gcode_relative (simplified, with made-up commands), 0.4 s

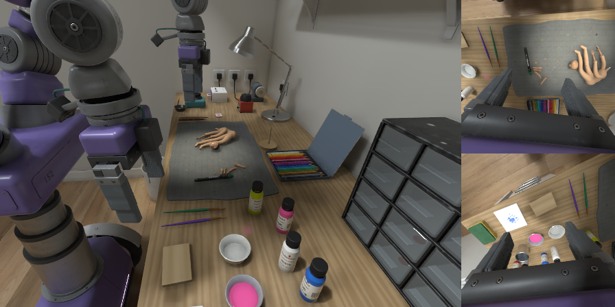R 388 -281 232, 11 1 -99, 22 98 3, 90. L 474 79 286, 0 0 -100, 25 97 0, 86. Camera 471 -567 464, 16 85 -51, 99 -16 4

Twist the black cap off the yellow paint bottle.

T1 G91 G1 X25.3 Y22.2 Z-16.5 A9.0 B-9.0 C-24.0 S87.0
T2 G91 G1 X9.9 Y-8.0 Z-3.2 A-0.1 B0.0 C-25.7 S80.0
